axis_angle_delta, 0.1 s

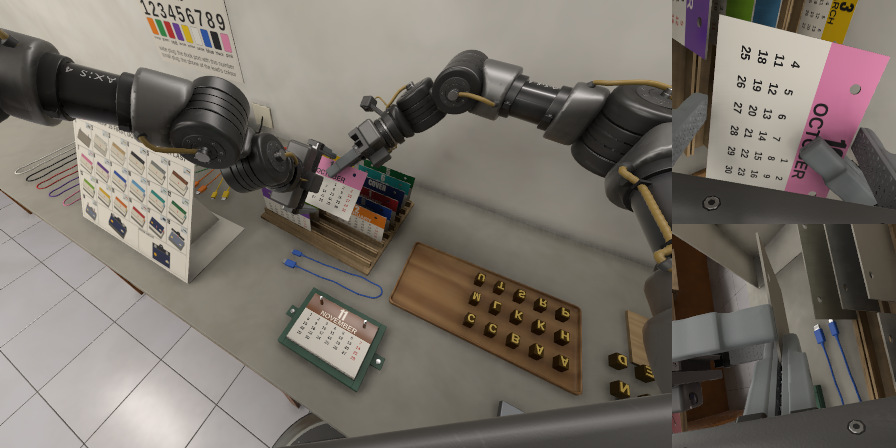R 588 -55 210, -10 80 -59, 57 -44 -70, 1. L 576 -23 194, 56 -45 -69, 55 -43 72, 110. Base. Head -6 50. Camera 128 -8 584, 64 -7 -76, -11 -99 0

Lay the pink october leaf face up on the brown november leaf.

right position: 0.0 0.0 0.1; gripper: 0.0
left position: 0.1 -0.2 -0.1; rotation: -0.56 -0.83 -0.06 0.1
base: 0.0 0.0 0.0
head: -0.1 0.0
